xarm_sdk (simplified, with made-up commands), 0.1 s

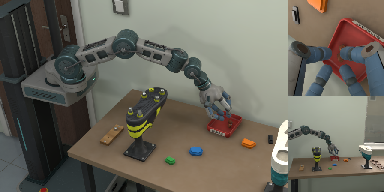R 836 75 83, 51 14 -85, -77 52 -37, 26, tips 0 -23 157, 23 0 157, 0 22 157, -23 0 157. Base. Camera 1161 -1353 1157, -37 74 -56, 91 41 -5
arm.set_servo_cartesian([835.8, 75.5, 83.3, -156.1, 22.1, -114.5])
arm.set_gripper_position(138)
arm.move_thumb(0.0, -22.8, 157.2)
arm.move_index(22.8, 0.0, 157.5)
arm.move_middle(0.0, 22.3, 157.0)
arm.move_ring(-22.9, 0.0, 157.1)
base.move(0.0, 0.0, 0.0)

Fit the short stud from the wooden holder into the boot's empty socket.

arm.set_servo_cartesian([804.9, 60.5, 130.5, -153.0, 25.3, -114.7])
arm.set_gripper_position(97)
arm.move_thumb(0.0, -19.8, 156.2)
arm.move_index(18.3, 0.0, 155.9)
arm.move_middle(0.0, 19.4, 155.5)
arm.move_ring(-18.4, 0.0, 155.6)
base.move(0.1, 0.0, 0.0)
